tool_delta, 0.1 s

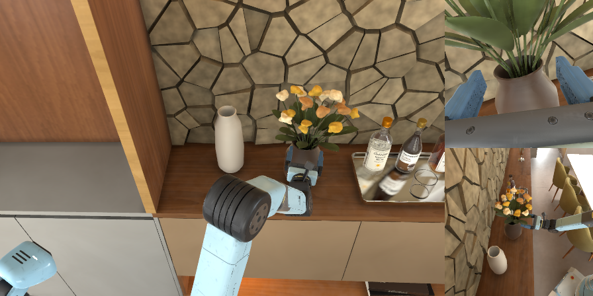R 231 973 937, 26 -2 97, 97 4 -26, 94. Camera 2097, -5 70 71, 100 7 0

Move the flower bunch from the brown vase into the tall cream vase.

R498500540499500500500
